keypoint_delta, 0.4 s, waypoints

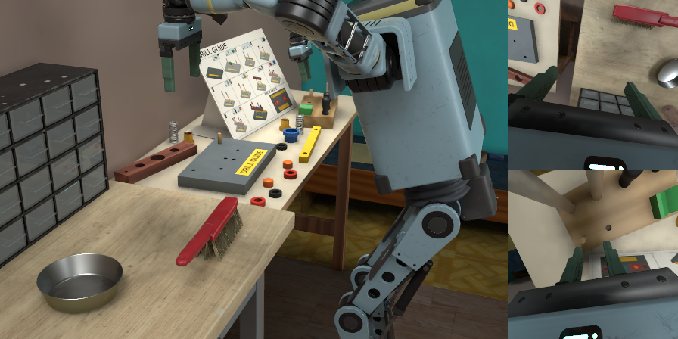R 192 657 2357, 23 97 -10, -37 -1 -93, 33. L -151 382 1358, 0 100 0, -35 0 -94, 110. Base. Camera 786, 0 40 92, 100 0 0

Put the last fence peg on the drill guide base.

R513502519499500500500500500 L500500500
